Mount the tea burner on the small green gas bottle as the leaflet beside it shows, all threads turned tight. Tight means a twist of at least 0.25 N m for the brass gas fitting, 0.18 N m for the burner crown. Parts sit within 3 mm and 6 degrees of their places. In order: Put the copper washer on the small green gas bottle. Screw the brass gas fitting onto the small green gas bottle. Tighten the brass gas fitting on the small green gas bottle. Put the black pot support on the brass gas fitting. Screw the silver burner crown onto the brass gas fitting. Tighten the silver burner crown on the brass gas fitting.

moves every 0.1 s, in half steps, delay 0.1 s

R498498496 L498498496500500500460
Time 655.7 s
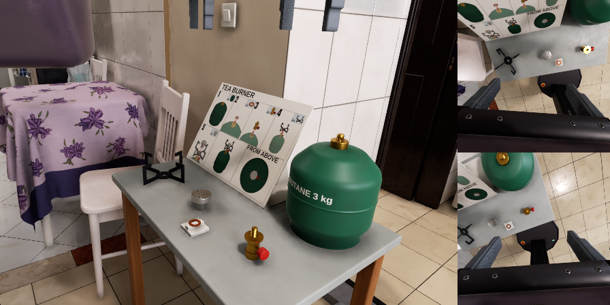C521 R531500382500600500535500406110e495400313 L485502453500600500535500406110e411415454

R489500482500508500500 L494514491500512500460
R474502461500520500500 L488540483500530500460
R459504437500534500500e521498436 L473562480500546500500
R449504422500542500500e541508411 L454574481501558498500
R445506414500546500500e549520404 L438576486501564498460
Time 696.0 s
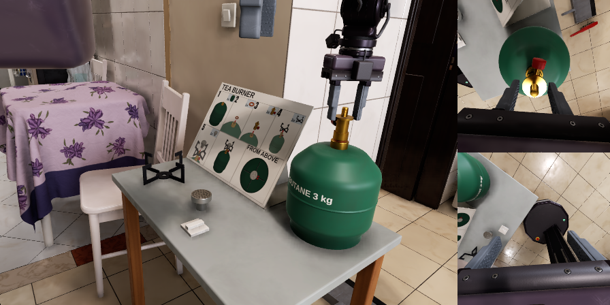C521 R510503351500600500476500403110e508408277 L565544416500600500596500527047e493449426

L496498502500392500500
L496498499500392500500
L496500499500392500500
L496500499502392501500e506510489
L496498499502392501500
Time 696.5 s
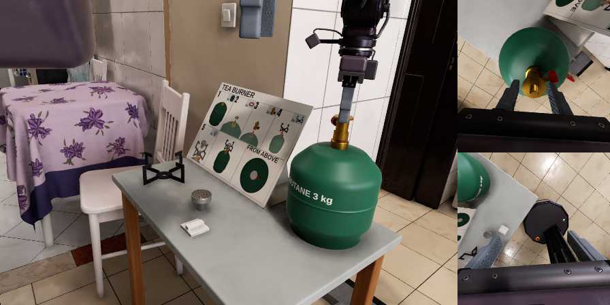C521 R510503351500600500476500403110e508408277 L565544417500600499526501597047e493456429

L497496498501392498500e504506495
L497500500500392500500e503500492
L497500500500392500500e502500494
L496498499500390500500e503502492
L496498499500390500500
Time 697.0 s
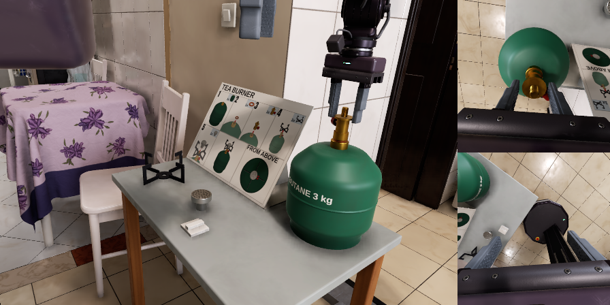C521 R510503351500600500476500403110e508408277 L565544417500600500430500571047e494456428

L496498499500392500500e502506497
L494500501500392500500e503498492
L497498500500392500500e503500492
L497498498500392500500e504504491
L496498499502390501500e504504491
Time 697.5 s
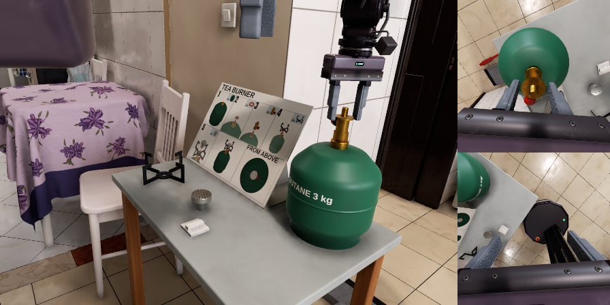C521 R510503351500600500476500403110e508408277 L565544417500600499403500475047e493456429

L496498499500390500500e504502491
L497498500500392500500
L496500502500392500500e504510495
L494500501500392500500e503500492
L496498499500392500500e503500492
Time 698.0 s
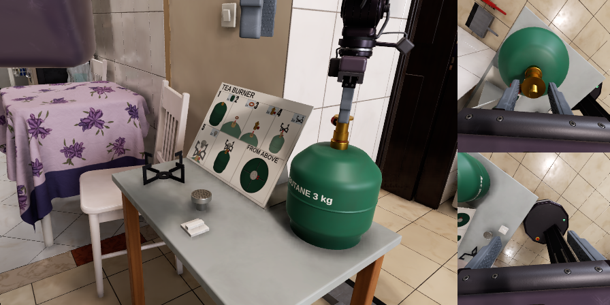C521 R510503351500600500476500403110e508408277 L565544417500600500473500404047e493456429

L497498498500390500500e504506491
L496498499500390500500
L496500499500400500500
L496500502500438500500
L496498502500478500500
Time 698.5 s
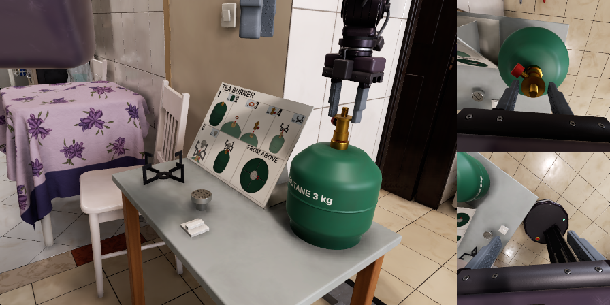C521 R510503351500600500476500403110e508408277 L565544417500600500564500423047e494458429

L496498499
hold
L496498499
hold
hold
L496496499
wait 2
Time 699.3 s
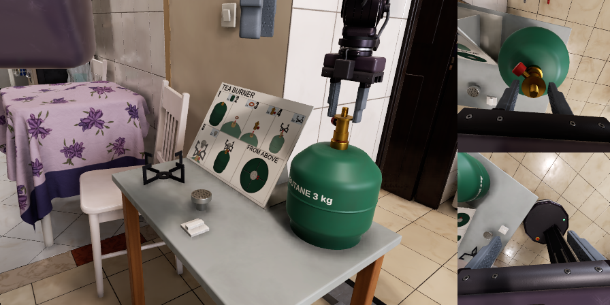C521 R510503351500600500476500403110e508408277 L565544417500600500567500426047e494459429

hold
L497500500500502500486
L497500500500506500500
L496498499500510500500
L496498499500518500500
L496498499500534500500
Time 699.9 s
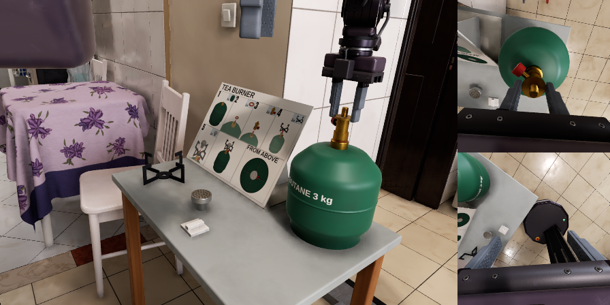C521 R510503351500600500476500403110e508408277 L565544417500600500564500423040e494459429

L496498499500552500500
L496498499500576500492e502484491
L496498499500596500500
L496498499500606500500
L496498499500608500500
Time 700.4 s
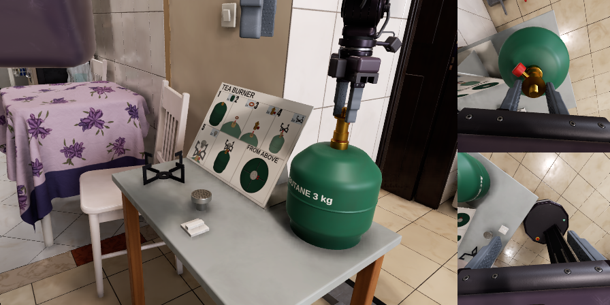C521 R510503351500600500476500403110e508408277 L565544417500600500509500400039e494455428

L496498499500608500500
L496498499500608500500
L496498499500610500500e502494491
L496498499500610500500e502508497
L496498499500608500500
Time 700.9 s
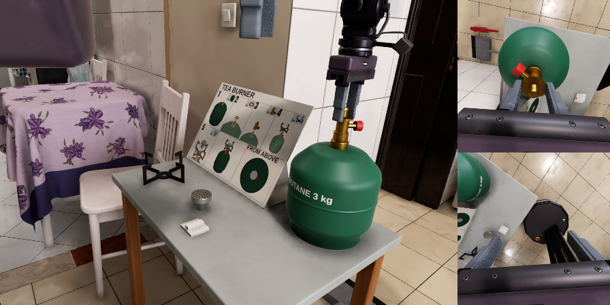C521 R510503351500600500476500403110e508408277 L565544417500600500418500442039e493450427

L496498499500608500500e504502491
L496498499500608500500e505508494
L496498499500608500500e505508494
L496498499499608502500e504506491
L496498499499608502500e504506491
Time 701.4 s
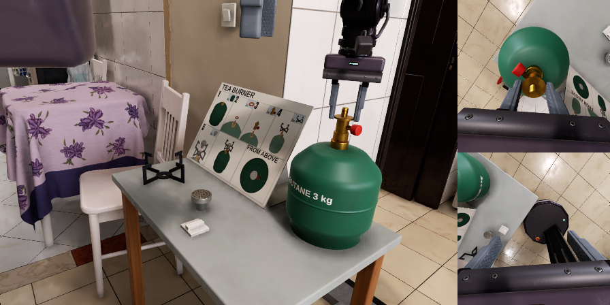C521 R510503351500600500476500403110e508408277 L565544417500600500409500541039e493450427

L496498499500610500500e505510494
L496498499500610500500
L496498499500608500500e504504491
L496498499500608500500e505510494
L496498499500608500500e504508495
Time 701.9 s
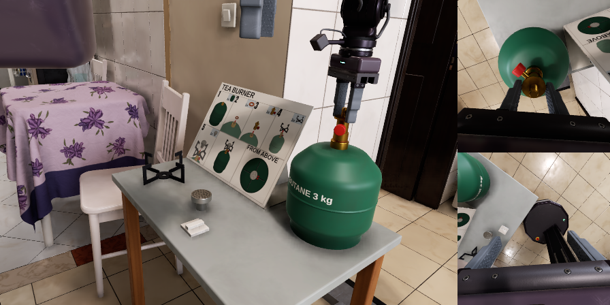C521 R510503351500600500476500403110e508408277 L565544417500600500490500599039e493450427

L496498499500608500500e503504492
L496498499500608500500e503502492
L496498499500610500500e504508495
L496498499500610500500e504508495
L496498499500608500500
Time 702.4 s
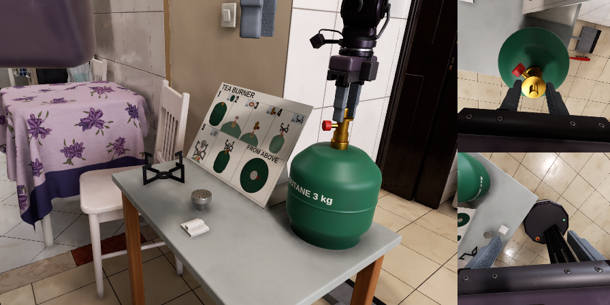C521 R510503351500600500476500403110e508408277 L565544417500600500581500559039e493451427

L496498499500608500500
L496498499500600500500
L496498499500562500500
L496498499500522500500
hold
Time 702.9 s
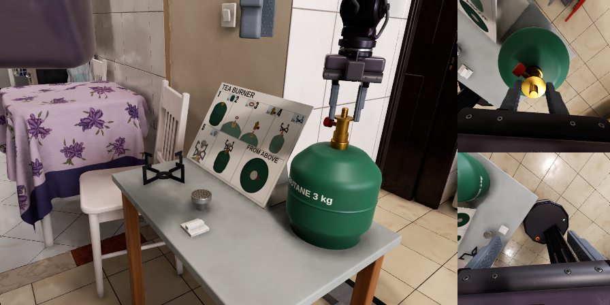C521 R510503351500600500476500403110e508408277 L565544417500600500597500474039e493446425

hold
L496498499500496500510
L496498499500494500508
L496498499500490500500
L496498499500482500500
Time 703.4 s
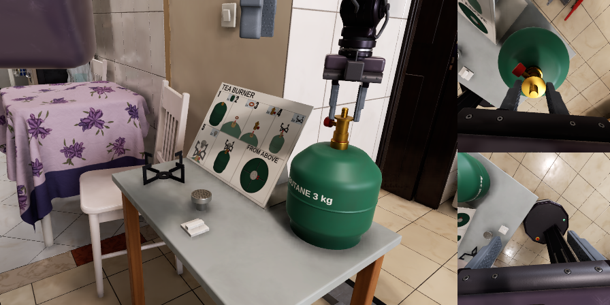C521 R510503351500600500476500403110e508408277 L565544417500600500597500474039e493446425

L497498500500466500500
L497498500500448500500
L497498500500424500500
L497500500500404500500
L497500500500394500500
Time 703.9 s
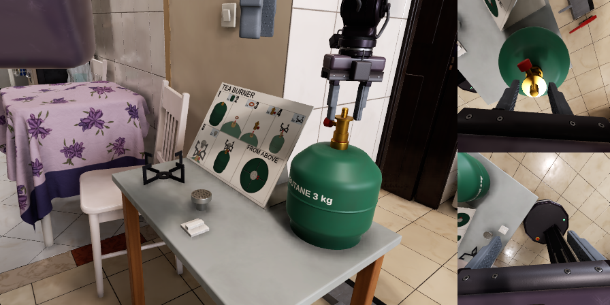C521 R510503351500600500476500403110e508408277 L565544417500600500599500517047e493449426

L496498499500394500500
L496498499500394500500
L494498501500392500500
L494500501500392500500e504512495
L497500500500394500500
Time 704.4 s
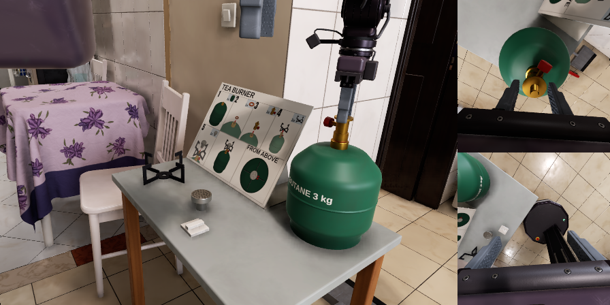C521 R510503351500600500476500403110e508408277 L565544417500600500537501593047e494456428

L497498498501394498500e506504489
L496498499502392501500e503498492
L496498499500392500500e504502491
L496500499500392500500e502508497
L497498500500392500500e503502492
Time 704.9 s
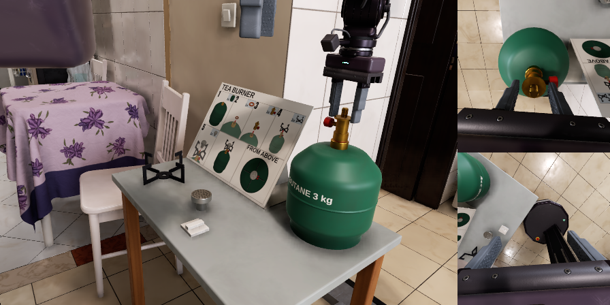C521 R510503351500600500476500403110e508408277 L565544417500600500439500579047e494456428

L497498500500392500500e503502492
L496498499500394500500e502508497
L496500499500398500500e504508495
L496504499502422501500
L496508499502452501500
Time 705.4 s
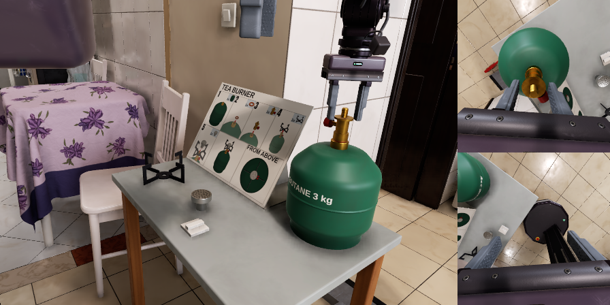C521 R510503351500600500476500403110e508408277 L565544417500600499400500490047e493456429

L496504499500478500500
hold
hold
hold
L497500500500502500485
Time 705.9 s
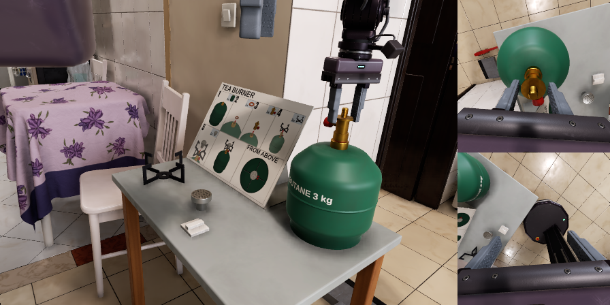C521 R510503351500600500476500403110e508408277 L565545417500600500405500468047e494458429

L497500500500504500500
L496498499500510500500
L496498499501518498500
L496498499501534498500
L496498499500550500500
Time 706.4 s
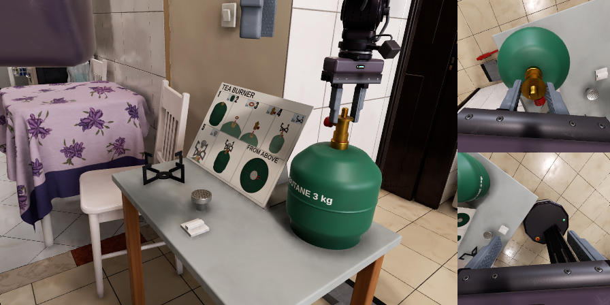C521 R510503351500600500476500403110e508408277 L565545417500600500402500479039e494457429

L496498499500572500500e502482487
L496500499500588500500
L496500499500594500490
L496500499500596500500
L496500499500596500500e502500494
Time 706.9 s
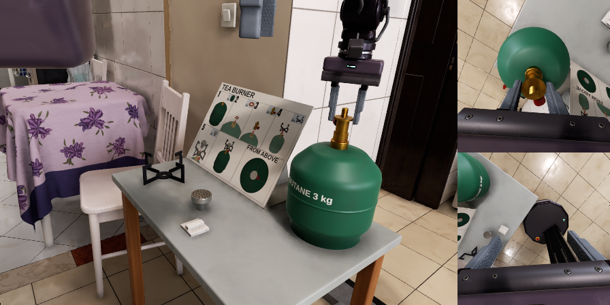C521 R510503351500600500476500403110e508408277 L565545417500600500415500553039e494453427

L496500499500598500500
L496500499500596500500e504508495
L496500499500596500500
L496500499500596500500e504504491
L496500499500596500500e505510494
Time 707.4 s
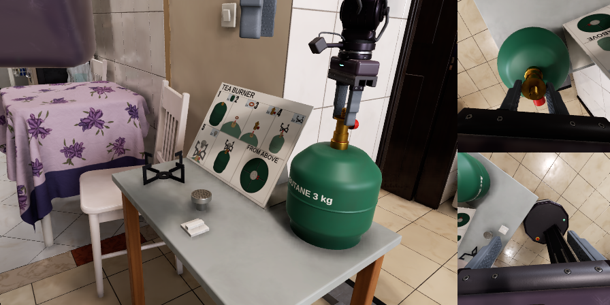C521 R510503351500600500476500403110e508408277 L565545417500600500492500600039e493451427

L496500499500596500500e505510494
L496500499500596500500e506510492
L496500499500596500500
L496500499500594500500e506504489
L496500499500578500500e506512492
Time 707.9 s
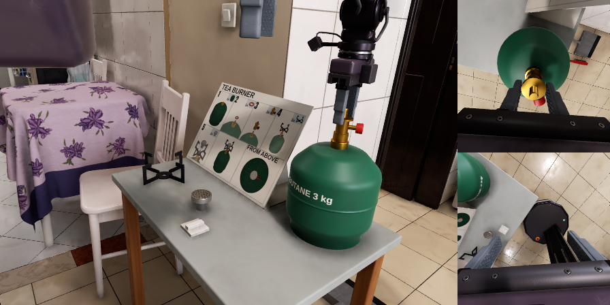C521 R510503351500600500476500403110e508408277 L565545417500600500575500566039e493451427

L496500499500560500500
L496498499500546500500e506508492
L496498499500536500500
L497500498499528502500
L496500499500522500500e505512494
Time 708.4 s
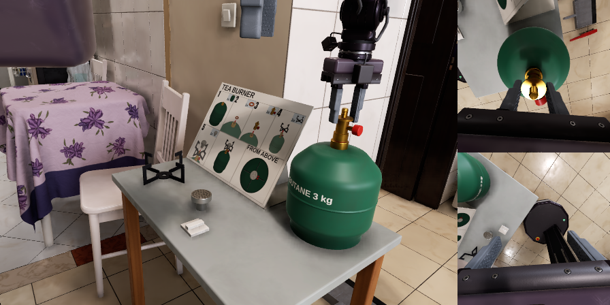C521 R510503351500600500476500403110e508408277 L565545417500600500597500525039e493451427

L496500499500514500500
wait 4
L496498499500504500529
hold
hold
hold
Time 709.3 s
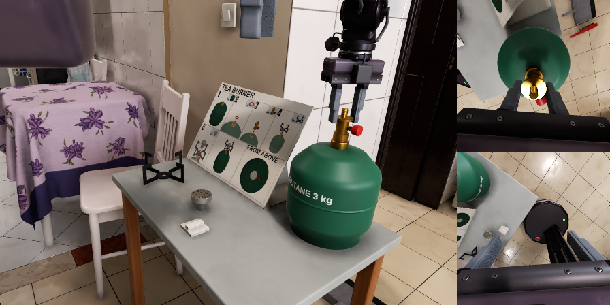C521 R510503351500600500476500403110e508408277 L565545417500600500598500518039e494452427

hold
hold
hold
hold
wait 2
L496472499
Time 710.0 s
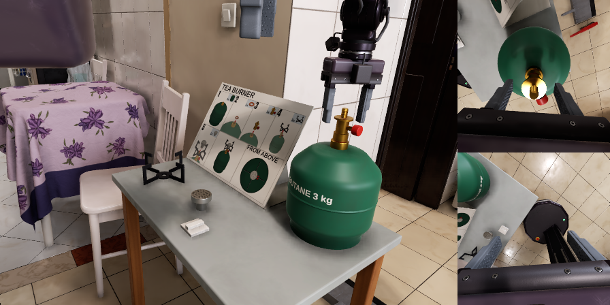C521 R510503351500600500476500403110e508408277 L565545417500600500599500517068e494452427

L493442502500498500500
L478428513500488500500
L455430527500476500500
L433450543500470500500
L418478553500468500500
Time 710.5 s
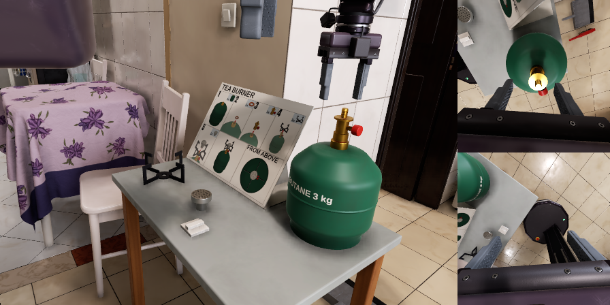C521 R510503350500600500476500403110e508408277 L561532420500600501597500526068e488443433

L413502557500468500500
L413518553499470502500
L415534547499470502500
L419544542500470500500
L421550539500470500500
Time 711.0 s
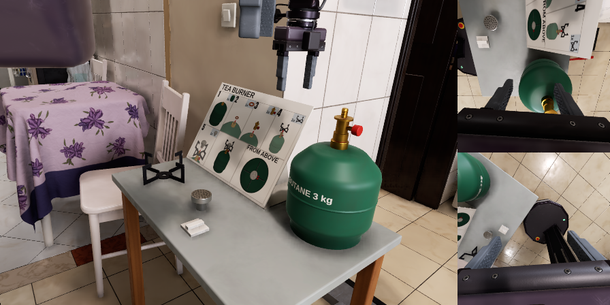C521 R510503351500600500476500403110e508408277 L538533435500600500584500554068e470442456

L421552539500468500500
L420554540500468500500
L423554540500470500500e444526531
L423554540499470502500
L424552538500468500500
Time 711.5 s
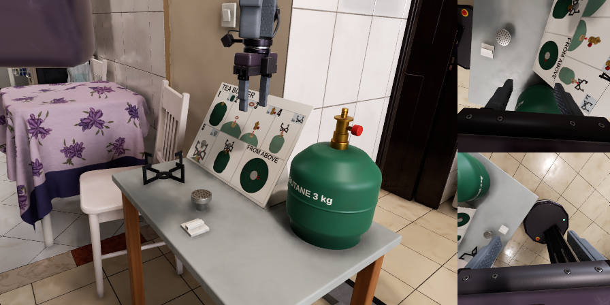C521 R510503351500600500476500403110e508408277 L517548446500600500565500576068e452450469

L423552540500468500500
L423552540500470500500e434542518
L423552540500470500500e426550515
L422552541502470501500e428544509
L422552541502470501500
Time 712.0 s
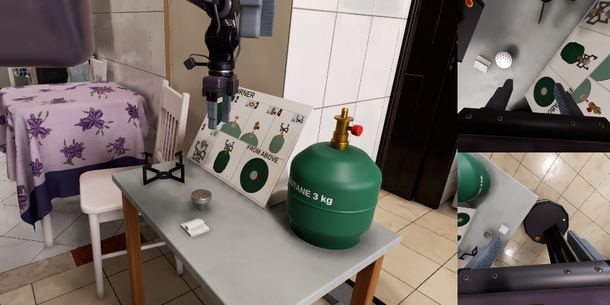C521 R510503351500600500476500403110e508408277 L496563458500600499539501592068e431461475

L424550538500470500500
L425550541500468500500
L423552543501468498500
L423552543501470498500
L425552541500470500500
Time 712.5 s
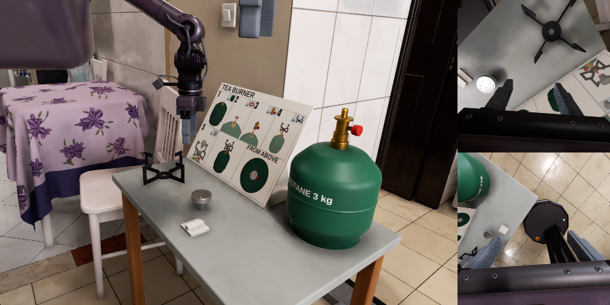C521 R510503351500600500476500403110e508408277 L475579471500600500510500600068e413468475

L431548539500472500500
L438544533500474500500
L452536524502480501500
L468526516502486501500
L484514508501492498500
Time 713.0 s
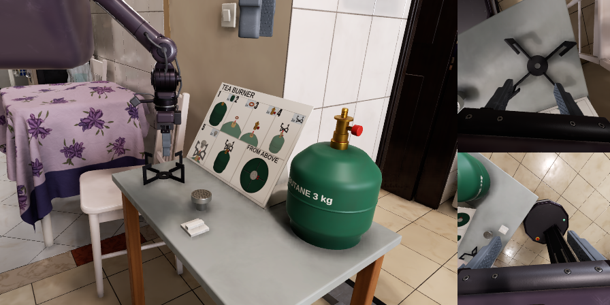C521 R510503351500600500476500403110e508408277 L457592481500600500485500599068e404470473

hold
hold
hold
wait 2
L502498497
L504498495
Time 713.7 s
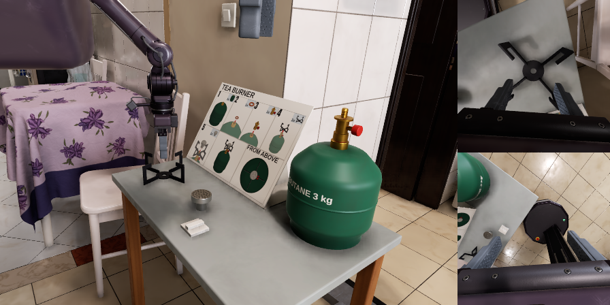C521 R510503351500600500476500403110e508408277 L455594482500600500481500598068e404470473

hold
hold
hold
L497522498
L497548498e538516506
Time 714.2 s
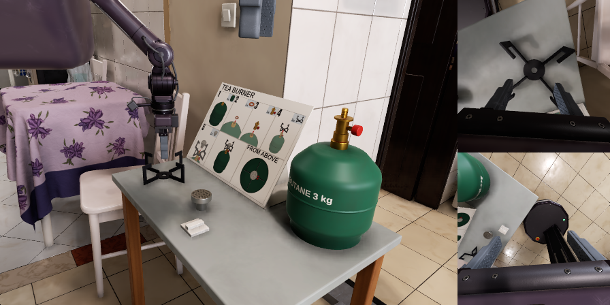C521 R510503351500600500476500403110e508408277 L455594482500600500481500598068e404470473

L497564498e547526507
L497570498e551534505
L500556497500500500500e539534501
L500538497e527526500
L498518499
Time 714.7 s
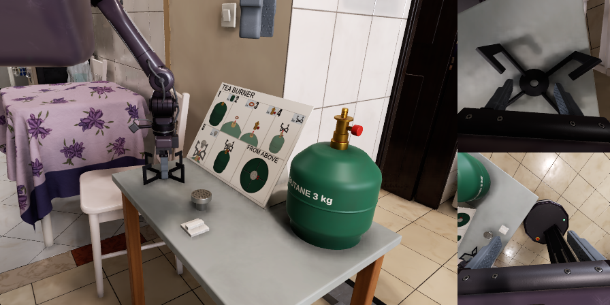C521 R510503351500600500476500403110e508408277 L455611482500600499481501598068e416477474

hold
hold
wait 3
L498498499500500500477
L497498498
hold
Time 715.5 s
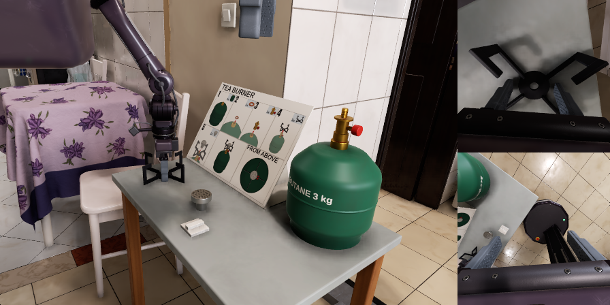C521 R510503351500600500476500403110e508408277 L455613482500600500481500598068e417478474

hold
hold
hold
hold
L500498497500500500492
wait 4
L502470497500496500500
L510440493500490500500
